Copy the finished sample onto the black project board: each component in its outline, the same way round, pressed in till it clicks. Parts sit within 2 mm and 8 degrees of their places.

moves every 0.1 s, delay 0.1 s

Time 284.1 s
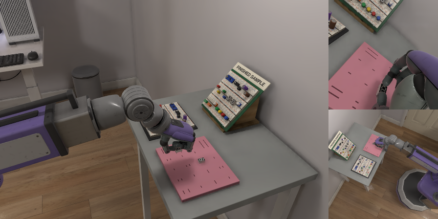C533 R512629394501600501594499535000t518533604i519560604m507533577r491530570l482531562e463583372

R490499556502501499500
R490499554
R491499553
R492499549502500500500
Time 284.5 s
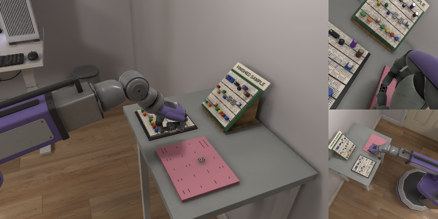C533 R508629417502600503594497534000t518533604i519560604m507533577r491530570l482531562e460583391

R493500543
R493500536502501499500
R494502530
R495503524
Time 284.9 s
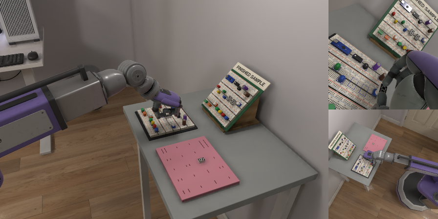C533 R505629435503600504594496533000t518533604i519560604m507533577r491530570l482531562e458583406

R497505517
R498507511
R499511506
R499513502
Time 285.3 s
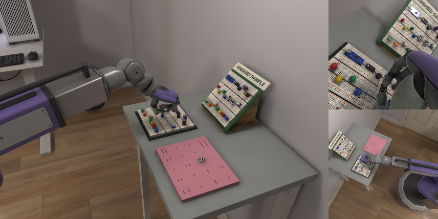C533 R503632443503600504595496532000t518533604i519560604m507533577r491530570l482531562e457585413

R499511500
R499508499
hold
hold
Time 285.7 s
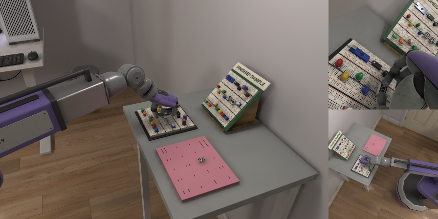C533 R503637444503600505594496532000t518533604i519560604m507533577r491530570l482531562e457589413

hold
R500501499500502500500t500501500m500501501
R500503499500503500500
R500504499
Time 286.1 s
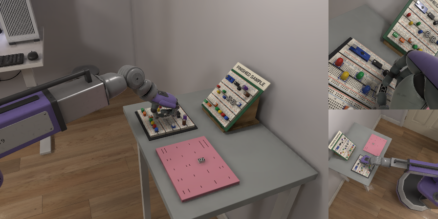C533 R503638444503600505595496531000t518533605i519560604m507533578r491530570l482531562e457590413

R500503499
hold
hold
hold
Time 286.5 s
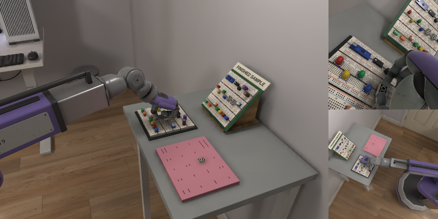C533 R503639444503600505595496530000t518533605i519560604m507534578r491530570l482531562e457591414

R500501499t500502498i500496498
R500502499t501505496i501493496m500499498r500500498l501500500
R500503499t501506496m500499496r500500496l501500498
R500502499m500499496l501500497
R500502499m500499496r500500496l501500497
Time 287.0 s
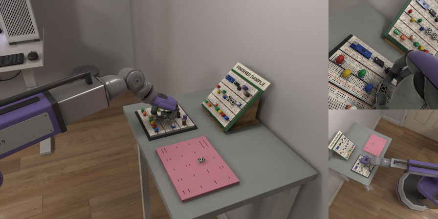C533 R503640444503600505595496530000t518533605i519560604m507533576r492529568l482531561e457592414

Rm500499496r500500496l501500498
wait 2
R500500499t500503499i501496498r500500499
R500498499t500500501i500499500m500500501r500500501l500500501
Rt500499500i500501500
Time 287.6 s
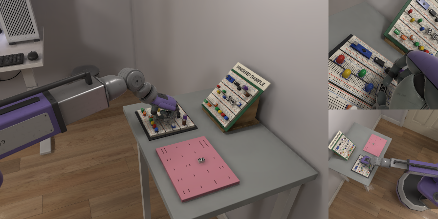C533 R503640444503600505595496530000t518533604i519561604m507532571r492529565l483531558e457592414

R500498499
Rt500498500i500502500
R500497499t500498500
R499491500t500495500i499506501m500501506r500500503l500500504
R500484498t500495501i499506501m500502509r499501505l500501505
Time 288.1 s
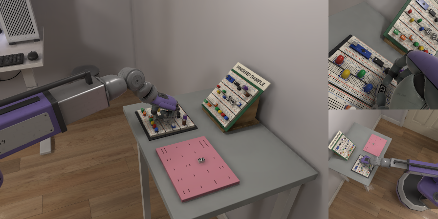C533 R503639444503600505595496530001t518531605i519562604m507532572r492529566l482531558e457591414

R503478491t499497499m500502510r499501506l500501508
R508477481499499500500m499503508r500502505l500501505
R515483468499499501500m499502506r500501503l500501504
R521492457499499501500m500501503r500501503
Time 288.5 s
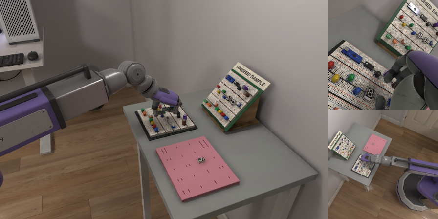C533 R505632441503600504595496530009t517527604i518568605m507534583r491531573l482531565e458585411

R524497449499498501500m500501502l500501502
R525498447r500500502l500501502
R525499446498498501500r500500502l501500503
R525499447
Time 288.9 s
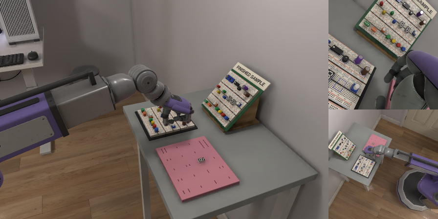C533 R514630422502600503594497533010t517527604i518568605m506536586r491531576l481532568e467583396

R524499448498499500500
R523500450499499500500l500500501
R520504457499499500500
R517509464499499501500
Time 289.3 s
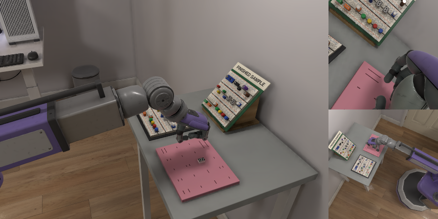C533 R525630402501600501594499535010t517527604i518568605m506536587r491531578l482532570e476583379

R511515477499499500500
R505518488
R501515495
R500510498
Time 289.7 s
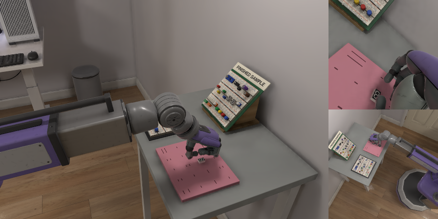C533 R530636392500600500593500536010t517527604i518568605m506536587r491531578l482532570e481587371

R499504499
hold
hold
hold
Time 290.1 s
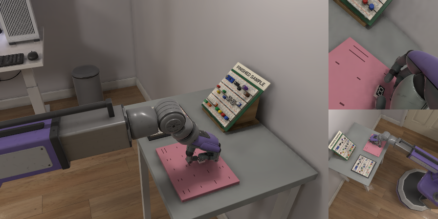C533 R530639391500600500593500536010t517527604i518568605m506536587r491531578l482532570e481590371

R499501500
R499502500500500501500
R499503499
R500503499
hold
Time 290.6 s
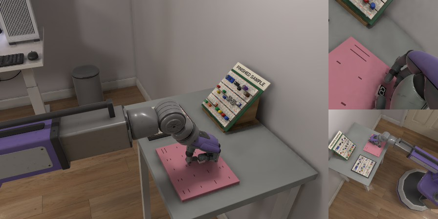C533 R530640392499600500593500536010t517527604i518568605m506536587r491531578l482532570e481591371

R499501499
R499500499t500501500i500498499
Rt500505500i500495499
hold
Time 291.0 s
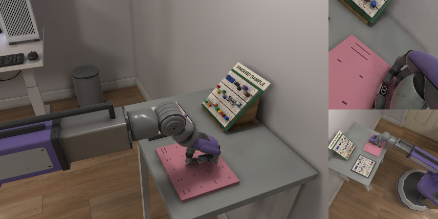C533 R530641391499600500593501536010t517527604i518568605m506536587r491531578l482532570e481591371

Ri500495499
Rt500502500i500496499
Ri500496499
Rt500498500i500499500
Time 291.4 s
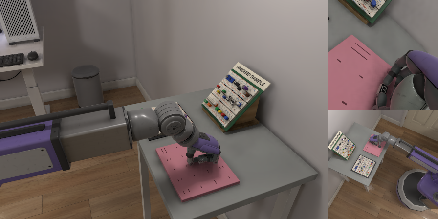C533 R530641392499600500593501536002t517532604i518562604m506536587r491531578l482532570e481591371

Rt500501499i500498499m500500499r500499498l501500500
Rt501502499i501498499m500499496r500499496l501500497
Rt501504499i501496498m500498496l501499496
Rt501504498i501495498m500498496r500499496l501499496
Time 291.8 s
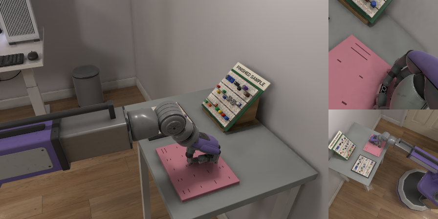C533 R530641392499600500593501536001t517532604i519561604m506536585r491531577l482532569e481591371

Rt500503499m500498496r500499496l501499496
Rt500504498m500499496r500499496l501500496
Rm500499496r500499496l501500496
R500499500t500503498m500499496r500499496l501500497
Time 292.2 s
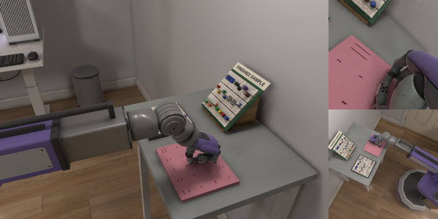C533 R530640391499600500593500536000t518533604i519560604m506533580r492530572l483531563e481591371

R500497500t500502498m500499496r500499496l501500498
R500494500i500496498
R500492499m500500499r500500498l500500501
R500492499m500501500r500501498
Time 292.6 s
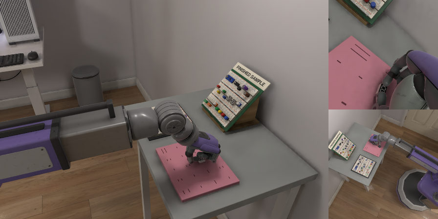C533 R530639392499600500593501536000t518533605i519560604m506532575r492529569l483531560e481590371

Rt500501498i501497498m500501501r500501499l500500502
Rr500501500
R499499499m500500502l501500502
Rt499501499i500497499
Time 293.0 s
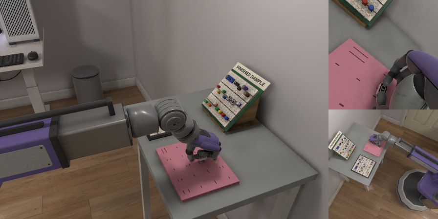C533 R530638392499600500593501536000t518533604i519561604m507533576r492530569l483531561e481589371

Rl501501502
R499496499r499500500
R499492499
R500487499m500501501
